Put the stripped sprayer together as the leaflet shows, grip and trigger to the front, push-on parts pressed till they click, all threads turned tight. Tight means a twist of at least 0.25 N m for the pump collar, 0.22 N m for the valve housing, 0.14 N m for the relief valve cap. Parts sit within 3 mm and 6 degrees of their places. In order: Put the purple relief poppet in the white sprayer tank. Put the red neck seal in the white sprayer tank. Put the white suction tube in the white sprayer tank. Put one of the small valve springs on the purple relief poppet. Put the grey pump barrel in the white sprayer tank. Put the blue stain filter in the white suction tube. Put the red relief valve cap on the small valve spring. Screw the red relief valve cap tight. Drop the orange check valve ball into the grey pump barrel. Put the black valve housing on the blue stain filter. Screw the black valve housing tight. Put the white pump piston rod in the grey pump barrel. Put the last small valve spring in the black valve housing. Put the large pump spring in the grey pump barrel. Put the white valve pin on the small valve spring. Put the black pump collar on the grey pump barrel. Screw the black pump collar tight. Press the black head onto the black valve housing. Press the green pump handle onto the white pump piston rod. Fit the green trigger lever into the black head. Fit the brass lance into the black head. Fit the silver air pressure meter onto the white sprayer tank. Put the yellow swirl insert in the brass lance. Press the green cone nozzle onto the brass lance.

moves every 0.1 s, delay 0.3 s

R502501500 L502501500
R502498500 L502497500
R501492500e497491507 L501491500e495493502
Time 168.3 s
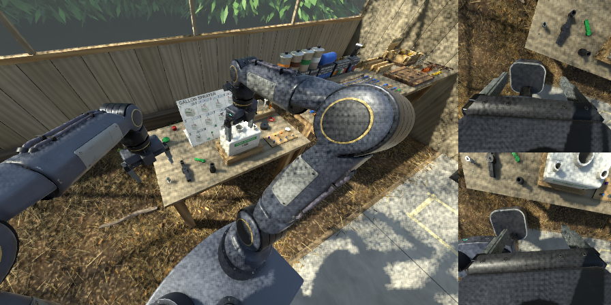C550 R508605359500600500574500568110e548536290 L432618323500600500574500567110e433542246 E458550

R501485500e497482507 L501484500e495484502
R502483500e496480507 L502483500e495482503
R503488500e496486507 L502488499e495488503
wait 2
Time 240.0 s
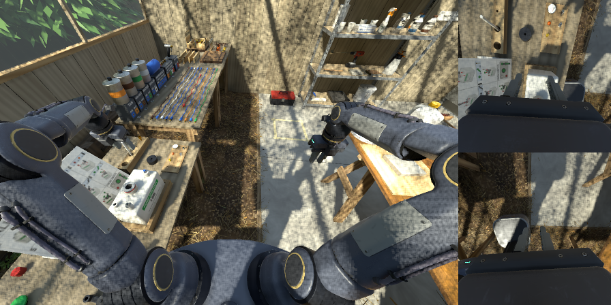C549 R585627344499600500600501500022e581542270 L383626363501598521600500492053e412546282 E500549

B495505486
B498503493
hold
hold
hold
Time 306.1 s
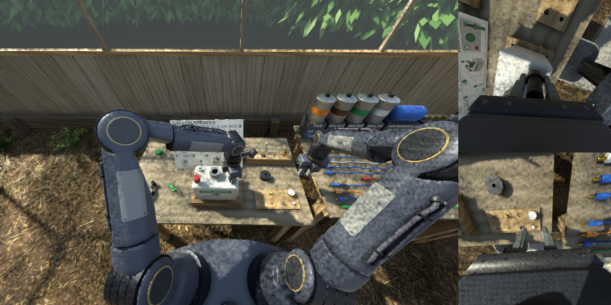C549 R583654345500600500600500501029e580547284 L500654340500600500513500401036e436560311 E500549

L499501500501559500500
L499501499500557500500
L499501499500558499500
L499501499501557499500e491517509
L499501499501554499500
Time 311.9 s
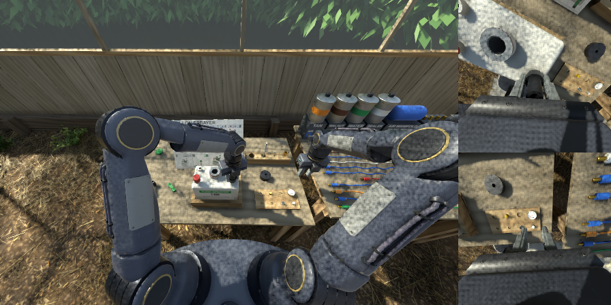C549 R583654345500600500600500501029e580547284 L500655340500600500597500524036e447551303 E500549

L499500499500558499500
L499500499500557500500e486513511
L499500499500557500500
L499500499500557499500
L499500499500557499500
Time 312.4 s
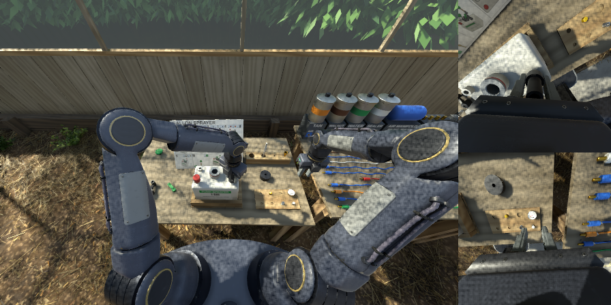C549 R583654345500600500600500501029e580547284 L500655340500600500569500427036e440556308 E500549

L499500499500558500500
L499500499500557500500e488515511
L499500499500556500500
L499500499501558500500
L499500499500558500500
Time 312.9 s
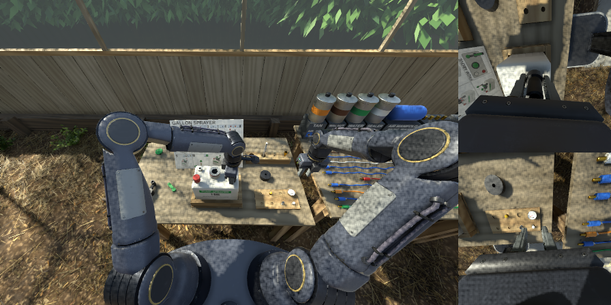C549 R583654345500600500600500501029e580547283 L500655340500600500472500404036e434562313 E500549

L499500500500558500500e491517509
L499500500501556499500
L499500499500557500500
L499500499500545500500
L499499499500523499500
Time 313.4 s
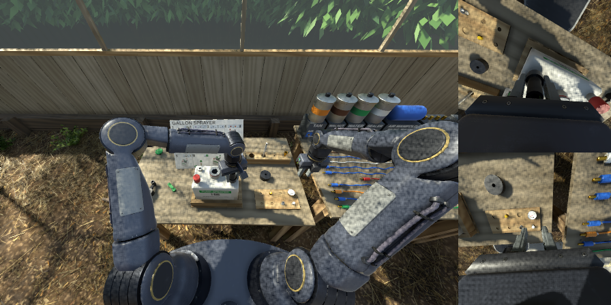C549 R583654345500600500600500501029e580546284 L500655340500600500403500476036e429570318 E500549

hold
L499499499500501500500
hold
hold
L499499499500500500511
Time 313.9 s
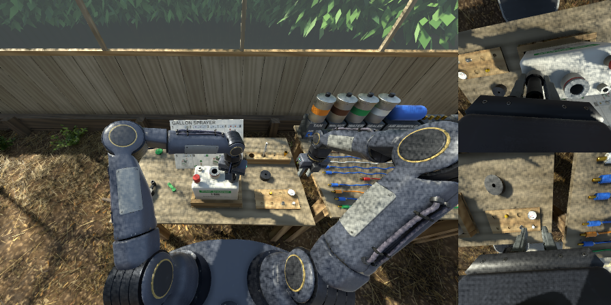C549 R583654345500600500600500501029e580547283 L500655340500600500404500527036e427574320 E500549

hold
hold
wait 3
L500500499500487499500e500500500
L500500499500465499500
L499499499500449500500
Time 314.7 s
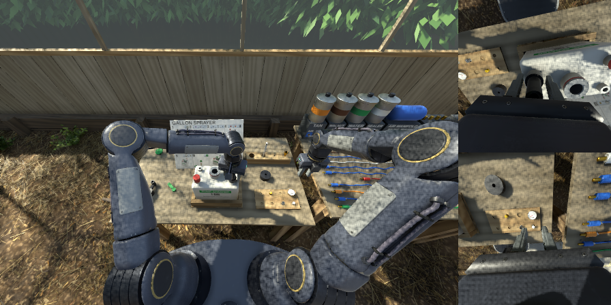C549 R583654345500600500600500501029e580546283 L500655340500600500404500527047e428574320 E500549

L500499499500444500500e507487494
L500499499500442500500
L499499499500442500500
L499499499500443500500
L499499499500443500500e508489493
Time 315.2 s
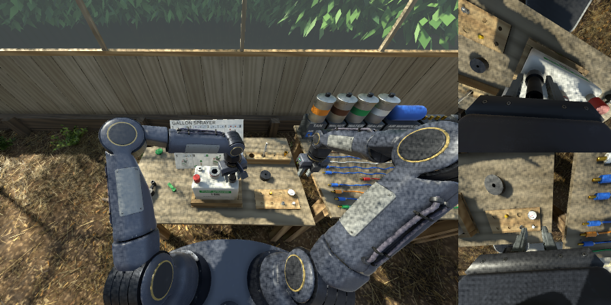C549 R583654345500600500600500501029e580547284 L500655340501600500411501455047e429570318 E500549

L499499499500442500500
L500499499500443500500
L500499499500443500500
L499500499500444499500
L499499499500442499500
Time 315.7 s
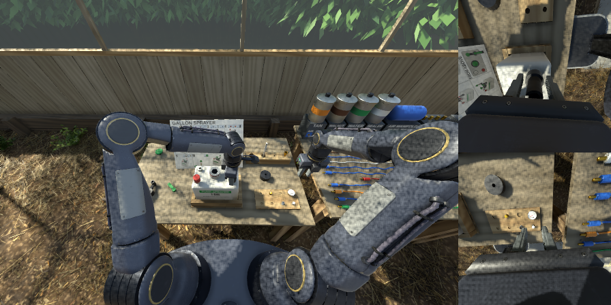C549 R583654345500600500600500501029e580547284 L500655340500600500495500400047e434563313 E500549

L499499499499443500500e510492493
L500499500499444500500
L499500499500444500500
L499499499500444500500
L499499499500442500500
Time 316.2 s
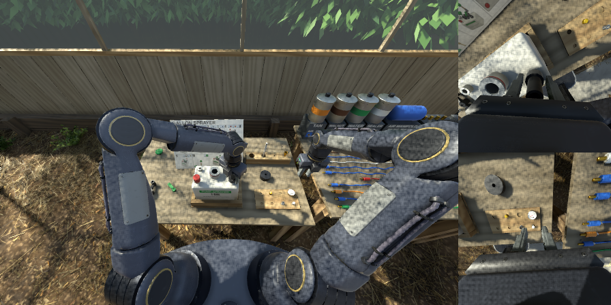C549 R583654345500600500600500501029e580547284 L500655340500600500584500446047e440556308 E500549

L500499499500443500500
L499499499500443500500e512493492
L499499499500442499500
L499500499500442499500
L500500499500443500500
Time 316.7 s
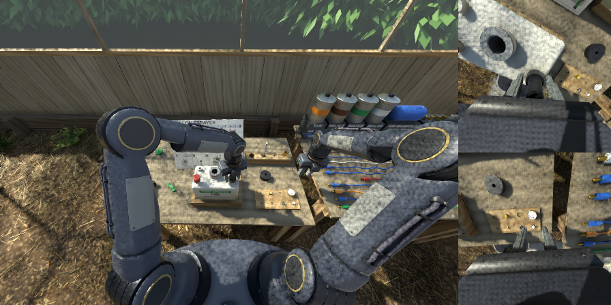C549 R583654345500600500600500501029e580547284 L500655340500600500590500544047e448551303 E500549

L500499499500444500500
L499499499500455500460
L499499499500478500460
L499499499500494500460
hold
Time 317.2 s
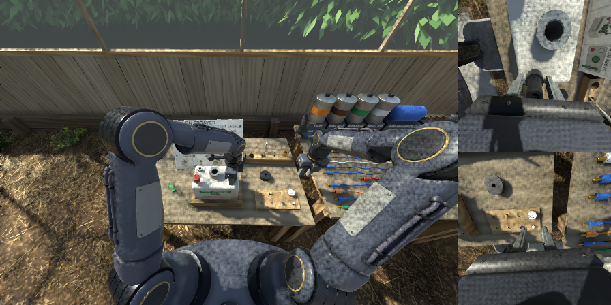C549 R583655345500600500600500501029e580547284 L500655340501600500508500600047e455548297 E500549

L499500499500500500460
hold
L499500499500513500500
L499500499500535500500e487505509
L499500499500551500500
